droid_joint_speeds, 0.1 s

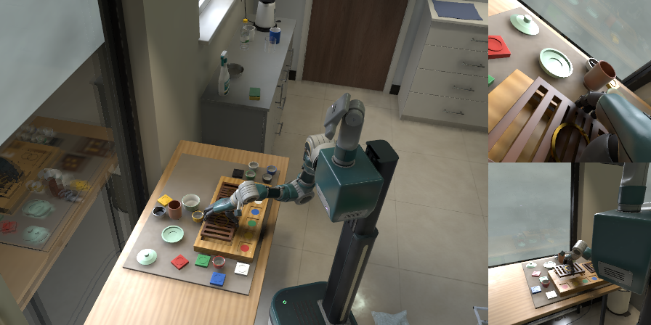R joints -2 17 -11 127 -8 -92 41, 442 -193 76, 2 2 -100, 89 -45 1, 96, tips 15 -22 117, 21 118 117, 4 118 118, -13 118 115, -28 110 98. Torso joints 714. Base. Camera 703 1066 1538, -20 -73 -66, -97 23 4

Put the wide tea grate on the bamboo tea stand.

[-0.03, 0.01, -0.10, -0.04, -0.16, 0.04, 0.00, 0.00, -0.011, -0.013, 0.000, 0.000, 0.000, 0.000, 0.000, 0.000, 0.000, 0.009, -0.010, 0.008, 0.000, 0.000, 0.000, 0.000, 0.000, 0.000, 0.00]
